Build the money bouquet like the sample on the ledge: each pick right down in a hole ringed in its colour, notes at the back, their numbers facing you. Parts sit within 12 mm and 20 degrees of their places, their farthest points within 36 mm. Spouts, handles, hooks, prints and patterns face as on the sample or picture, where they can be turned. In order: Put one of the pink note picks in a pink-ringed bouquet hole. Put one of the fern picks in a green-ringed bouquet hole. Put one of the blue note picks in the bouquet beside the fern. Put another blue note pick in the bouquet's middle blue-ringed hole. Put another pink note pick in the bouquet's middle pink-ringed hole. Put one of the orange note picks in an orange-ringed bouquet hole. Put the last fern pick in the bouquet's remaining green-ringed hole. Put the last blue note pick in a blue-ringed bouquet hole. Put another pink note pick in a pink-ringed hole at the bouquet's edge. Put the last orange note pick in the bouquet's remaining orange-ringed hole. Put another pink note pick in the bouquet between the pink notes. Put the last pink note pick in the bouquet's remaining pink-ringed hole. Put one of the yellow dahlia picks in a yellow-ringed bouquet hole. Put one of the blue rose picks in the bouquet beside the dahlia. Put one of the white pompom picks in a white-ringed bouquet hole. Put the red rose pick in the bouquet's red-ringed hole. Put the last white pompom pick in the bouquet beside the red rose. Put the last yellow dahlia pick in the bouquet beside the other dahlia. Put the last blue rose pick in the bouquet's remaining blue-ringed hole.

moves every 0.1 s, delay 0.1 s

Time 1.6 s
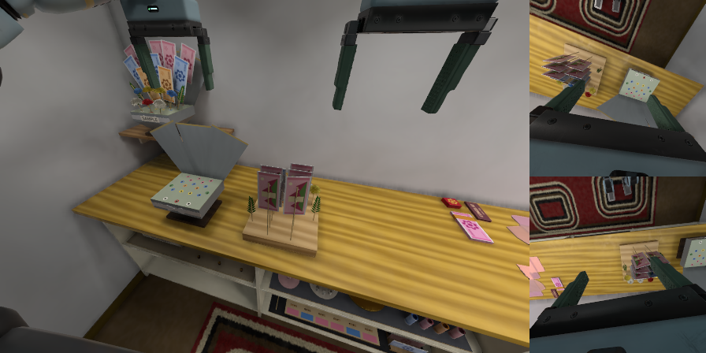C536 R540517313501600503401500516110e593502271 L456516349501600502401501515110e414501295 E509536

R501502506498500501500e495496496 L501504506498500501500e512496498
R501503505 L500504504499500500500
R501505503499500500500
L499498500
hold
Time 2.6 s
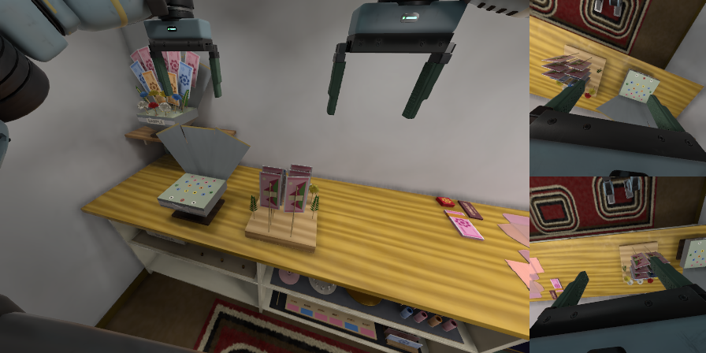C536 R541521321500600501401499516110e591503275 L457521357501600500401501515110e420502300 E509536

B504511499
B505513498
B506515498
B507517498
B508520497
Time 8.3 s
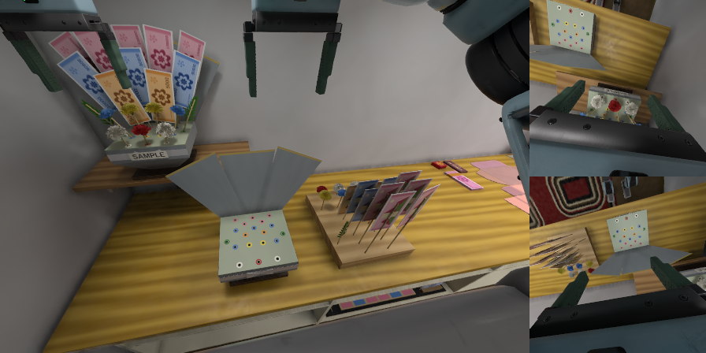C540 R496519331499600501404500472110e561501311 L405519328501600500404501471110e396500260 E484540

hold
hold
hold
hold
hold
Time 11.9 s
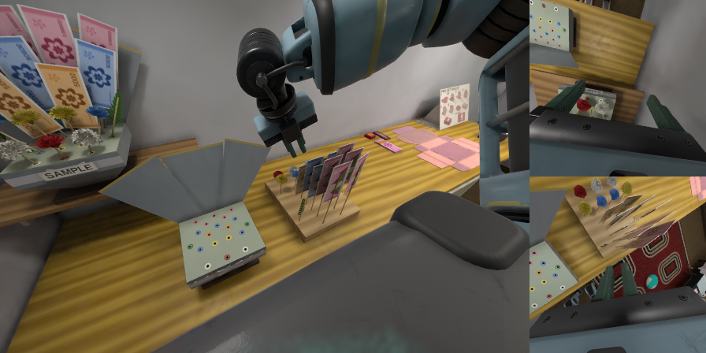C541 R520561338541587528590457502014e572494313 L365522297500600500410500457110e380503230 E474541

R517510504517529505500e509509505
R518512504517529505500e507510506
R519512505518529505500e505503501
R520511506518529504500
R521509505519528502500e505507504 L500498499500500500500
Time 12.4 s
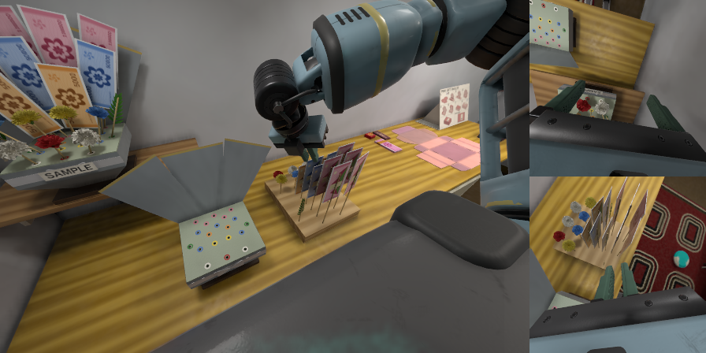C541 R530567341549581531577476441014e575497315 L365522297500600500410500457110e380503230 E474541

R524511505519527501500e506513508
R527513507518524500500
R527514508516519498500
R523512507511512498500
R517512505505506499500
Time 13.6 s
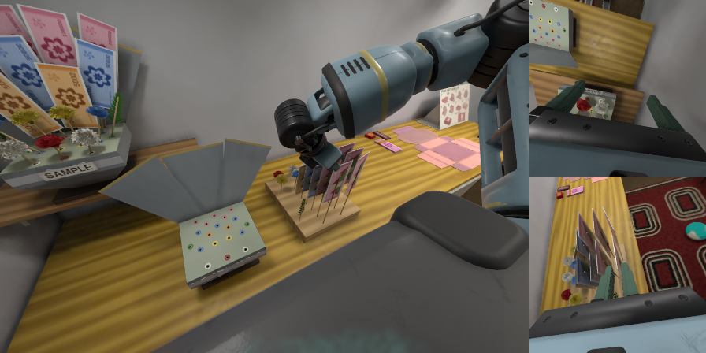C541 R546576346563571532545500411014e580503318 L365522297500600500410500457110e380503230 E474541

R507507504501499500500
R512512505e512513503
R514515506500500500500e516519505
R513514505e514517504
R511512504e509511502
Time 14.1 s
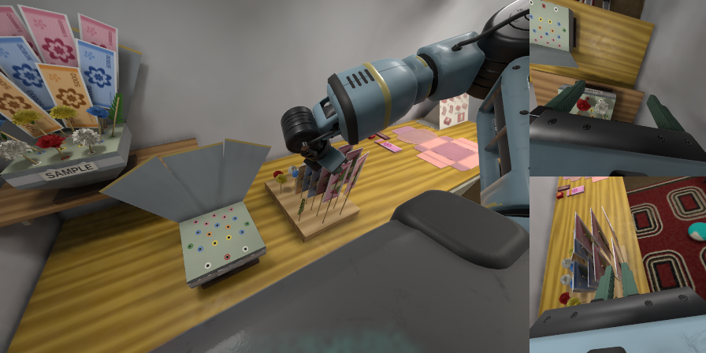C541 R551581349563571533546501411014e586510320 L365522297500600500410500457110e380503231 E474541

hold
R501501500
hold
hold
R500500501500500500486
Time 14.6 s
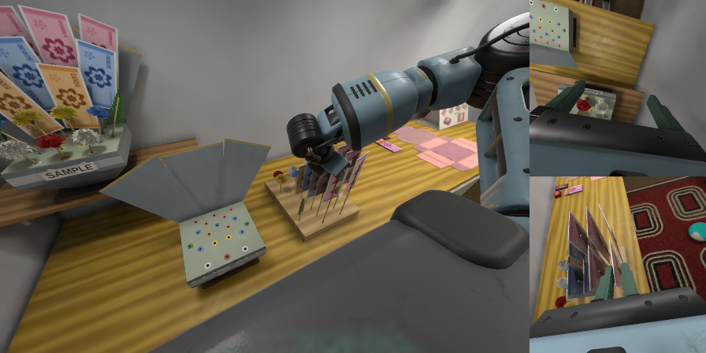C541 R554584349563571533546501411014e587511320 L365522297500600500410500457110e380503231 E474541

hold
hold
hold
R500499500
R500497500
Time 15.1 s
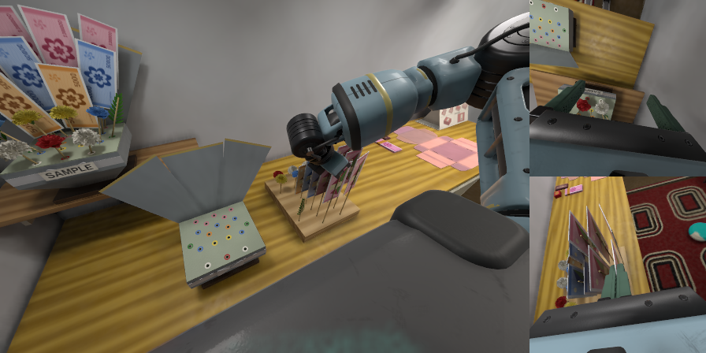C541 R554583350563570533546501411000e587511320 L365522297500600500410500457110e380503231 E474541

R500494500
R500490500
R500487500
R500483500
R500481500
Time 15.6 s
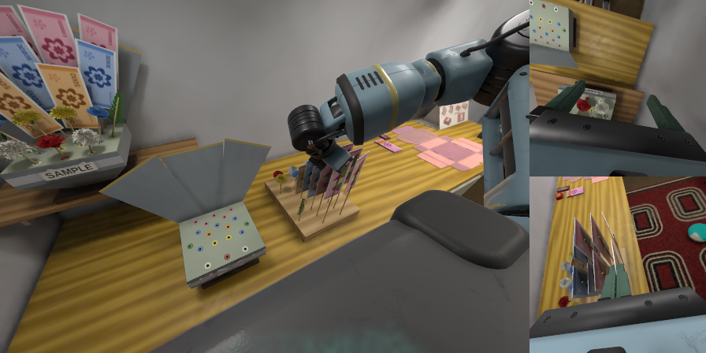C541 R554579350563571533546501411000e588510319 L365522297500600500410500457110e380503231 E474541

R500479500
R499480499500499500500
R497482499499497501500
R493485498498493501500
R487486495498488502500
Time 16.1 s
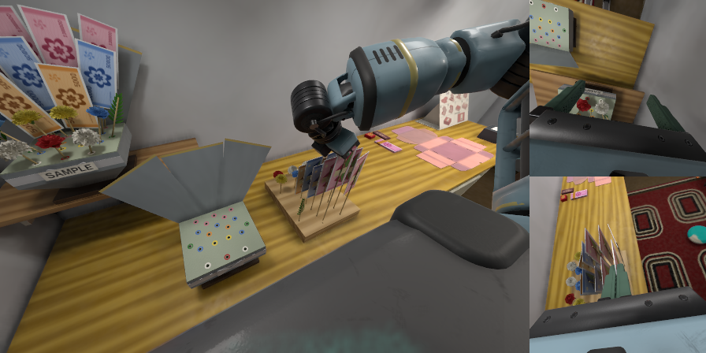C541 R552567349560572535551500414000e591506315 L365522297500600500410500457110e380503231 E474541

R481486492497483502500e502491493
R474486490496478502500e500489493
R469487489496474501500e498490494
R467489492497475500500e495490496
R467492496497477499500e491495502
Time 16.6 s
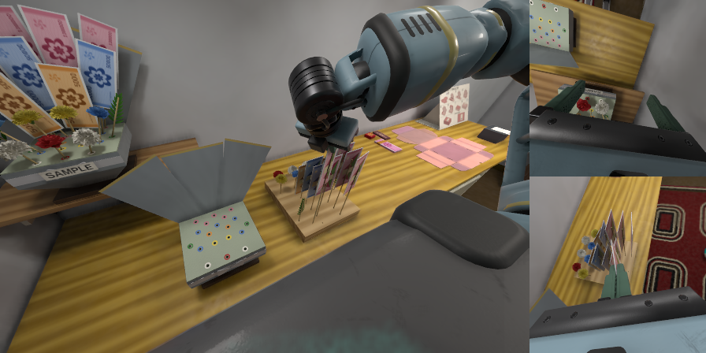C541 R538560344540575552581497442000e590501312 L365522297500600500410500457110e380503231 E474541

R463493500497475498500e489502508
R458491502497472497500e488501508
R457492502498469497500e489499506
R458492500499468498500e493499503
R461494497499468497500e496499502
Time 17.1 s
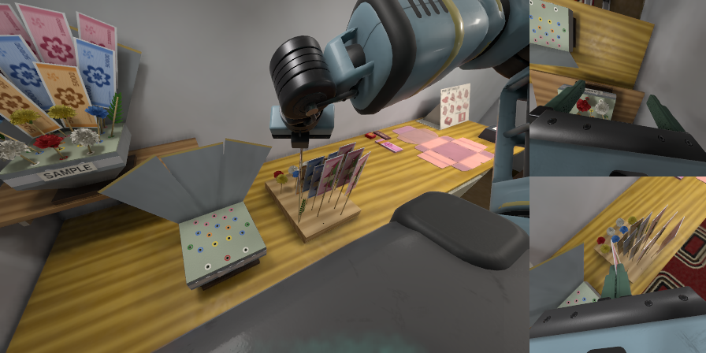C541 R516555343512576564599490493000e585500314 L365521296500600500410500457110e380503230 E474541

R462496496498468497500e497501503 L500500500
R462496494498468498500e498502503
R462496492499468498500
R461496491499468497500
R460496490498468496500
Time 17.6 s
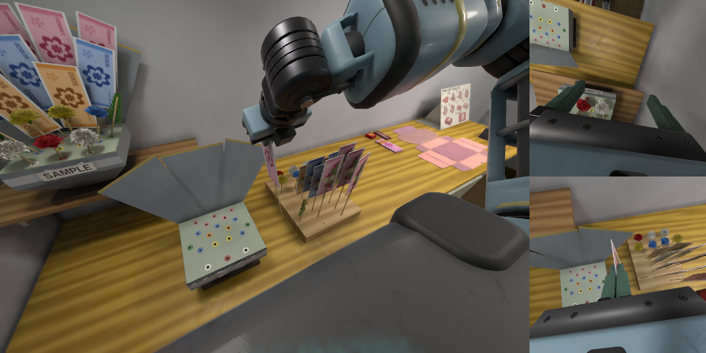C541 R495552339479578559585484551000e582501316 L365521296500600500410500457110e380502229 E474541

R457495489497467495500e486504508
R455495490496467495500e480501507
R452494489496468495500
R451498489495469494500
R448493489495471495500
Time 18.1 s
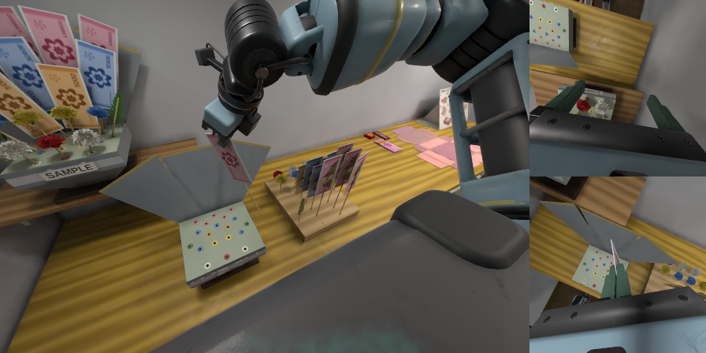C541 R469550334459585533538483591000e568503322 L365522297500600500410500457110e380503231 E474541

R448494489495473495500
R448496488496475495500
R449496488496476496500e448508501
R449496489496478497500
R449497490496479497500
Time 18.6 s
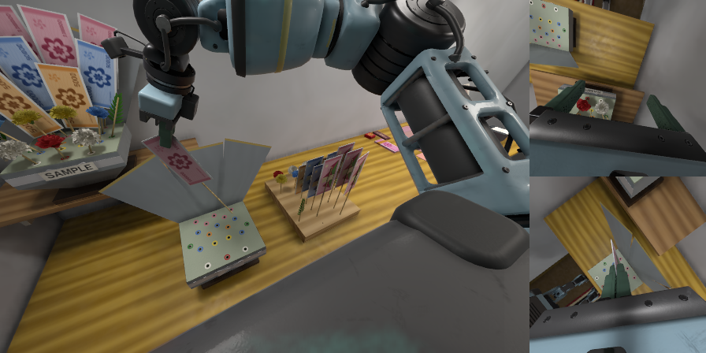C541 R440547328459591505491490599000e539508324 L365522297500600500410500457110e380503231 E474541

R452500491496481497500
R454501491497483497500
R459504492498486497500
R463508492498488498500
R473511494499492499500
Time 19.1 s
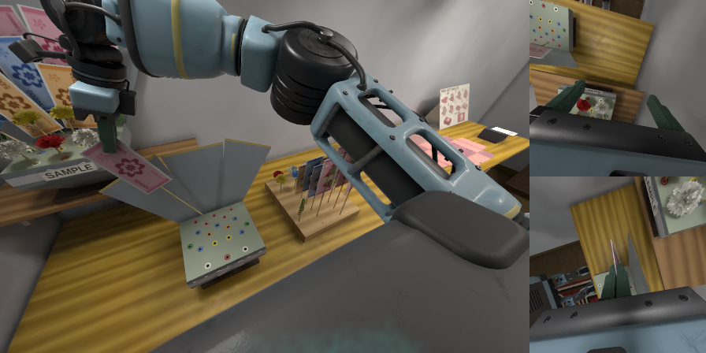C541 R417549322466593486460499592000e508517313 L365522297500600500410500457110e380503231 E474541

R483512496500496499500
R492509500500499500500
hold
hold
hold
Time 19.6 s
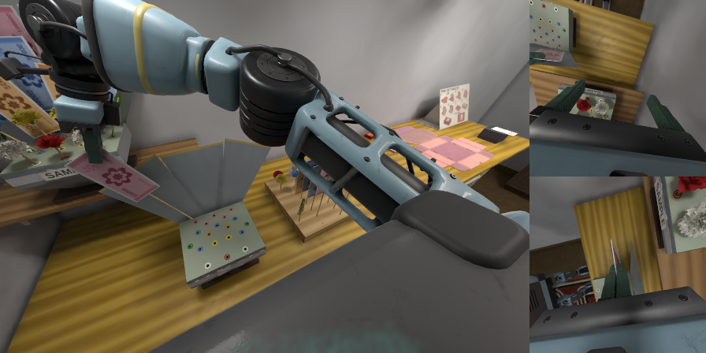C541 R412553321467593484457500590000e502520309 L365522297500600500410500457110e380503231 E474541

R501504500
R502509500
R503511501
R504510502
R504509502
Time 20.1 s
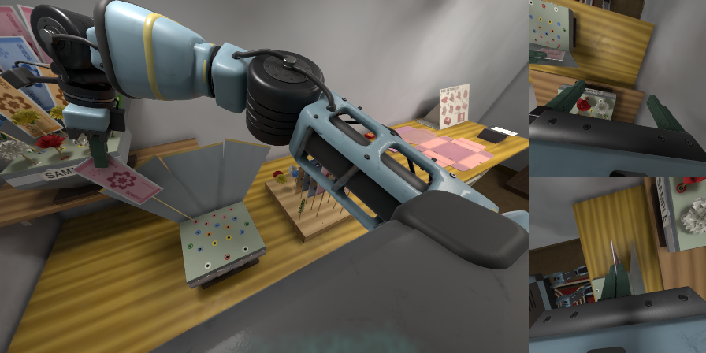C541 R413557321467593485457500590000e504521312 L365522297500600500410500457110e380503231 E474541

R504509502
R504511503
R505513503
R505514504
R506515504
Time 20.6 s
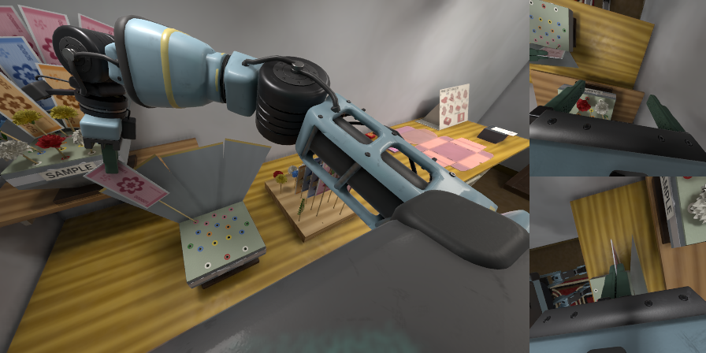C541 R415562322467593485457500590000e507523315 L365522297500600500410500457110e380503231 E474541

R506515503
R505513503
R503509502
hold
hold
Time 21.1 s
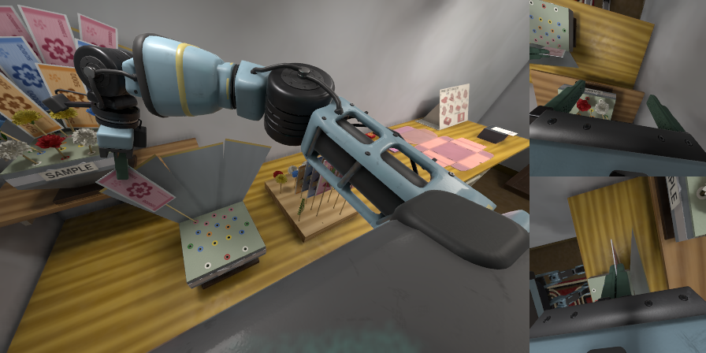C541 R417566324467593485457500590000e510525319 L365522297500600500410500457110e380503231 E474541

hold
R501503501500500499513
hold
R500502501
hold
R502494501
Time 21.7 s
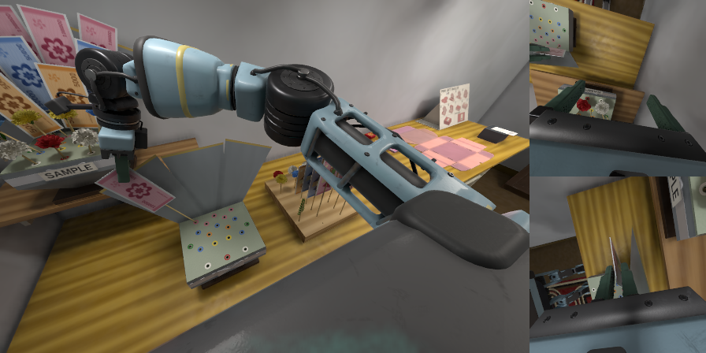C541 R417567324468593485457500590014e510526318 L365522297500600500410500457110e380503230 E474541

R505484502
R508477504
R509478505500501500500
R510482507499503499500
R512485508499506498500
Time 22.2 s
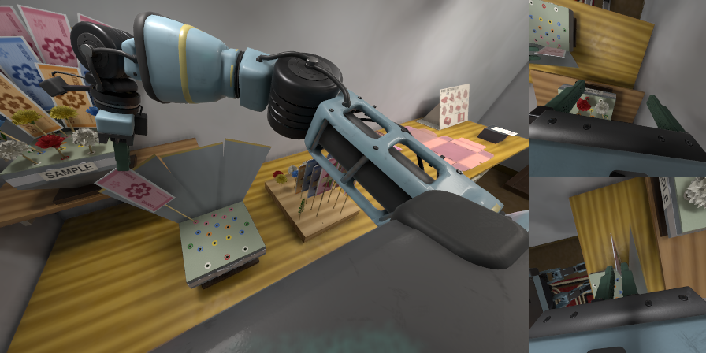C541 R421558326468593485458500591014e513521319 L365522297500600500410500457110e380503231 E474541

R517488509499510496500e511487502
R523492509498514494500e515486503
R529499509497520492500
R534506510496526490500
R537513509496530489500
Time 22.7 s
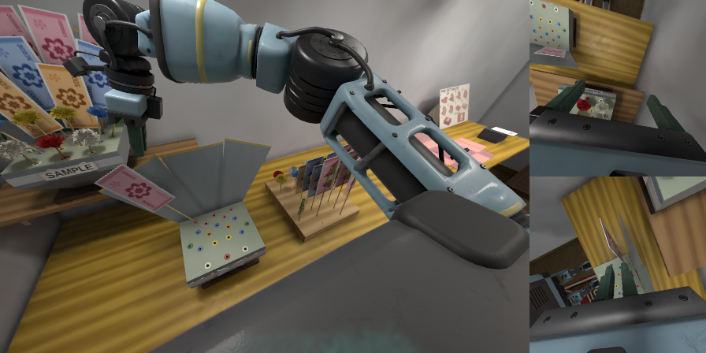C541 R433554331474596490485507599014e523515321 L365522297500600500410500457110e380503231 E474541

R537517508498531489500
R537519507499532490500
R537520506500532490500
R537521507501532490500
R536522507501532491500e519491501
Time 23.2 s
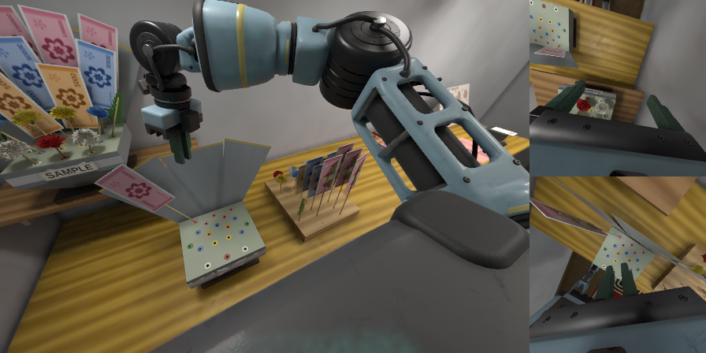C541 R451563334488599497540508592014e534512324 L365522297500600500410500457110e380503231 E474541

R536522506502533492500
R536521506504532492500
R536520506505532492500
R536521506506532493500
R536522506507533494500
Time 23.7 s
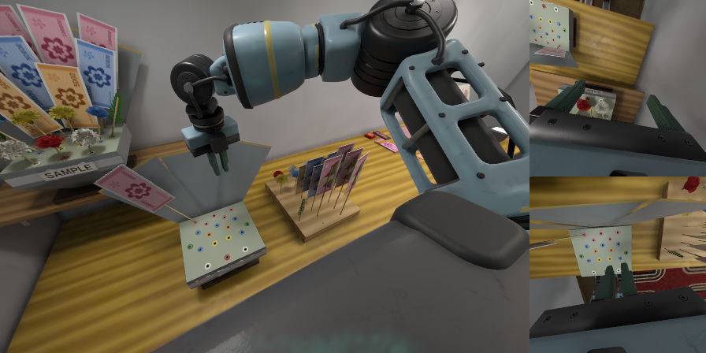C541 R471575337504600505585494552014e544507324 L365521297500600500410500457110e380503230 E474541

R535521506508532495500
R536522506509532495500
R537522505509532495500e513504503
R536522505510531496500e517515509
R536522506512531496500e518520511
